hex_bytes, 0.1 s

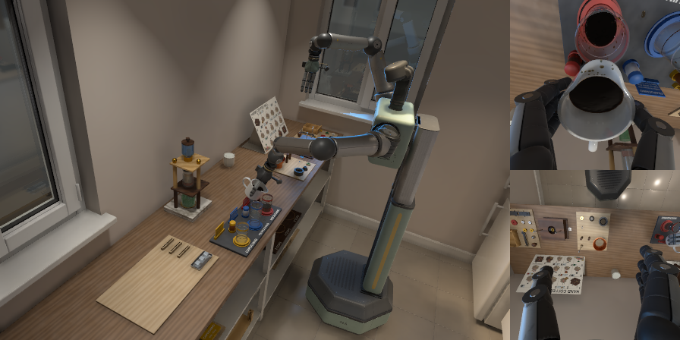R 365 637 2020, 0 100 0, -34 0 -94, 126, tips 0 -75 145, 23 74 147, 0 74 147, -23 74 147. L 97 1062 1570, -34 93 14, -37 0 -93, 80, tips 0 51 145, 23 -42 146, 0 -47 147, -23 -40 147. Base. Camera 1198, 5 52 85, 100 -9 0

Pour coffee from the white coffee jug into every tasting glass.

8008008008008008000008008008008008008008008008008008008008008008008008008007B9800800800800800800800800800800800800800800800
